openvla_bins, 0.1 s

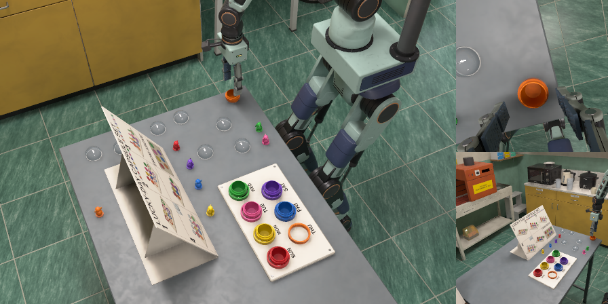R 14 -229 1821, 1 63 78, -43 -70 57, 68. Base. Camera 2160, 0 -62 -78

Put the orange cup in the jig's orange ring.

128 134 136 128 128 128 126 128 128 128
